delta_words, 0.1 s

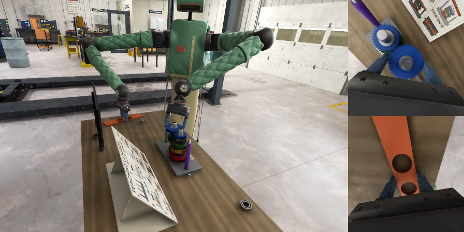R -327 626 1218, 0 100 0, -63 0 78, 53. L 31 478 857, -15 94 -31, -90 0 44, 89. Base. Camera 1395, 3 43 90, 100 -6 0

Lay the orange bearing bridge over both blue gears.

R up 3 tipaway 0 close 13 L up 3 tipaway 0 open 9 B500500500
